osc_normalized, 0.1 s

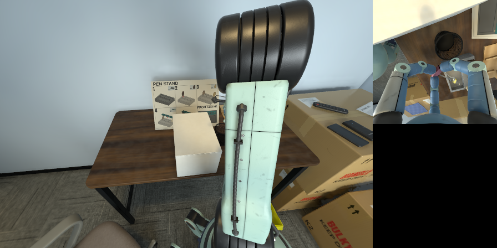R 128 -406 937, 3 -3 -100, -16 -99 2, 16, tips 0 -7 132, 17 10 131, -19 10 132. Base. Head -58 42. Camera 33 139 1384, 40 -63 -67, -85 -53 0

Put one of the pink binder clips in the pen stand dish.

[-0.088, -0.129, -0.059, -0.030, -0.051, -0.034, 0.99, 0.000, 0.000, 0.000, 0.000, 0.000, 0.000, 0.000, 0.000, 0.000, 0.000, 0.000, 0.000, 0.000, 0.000]
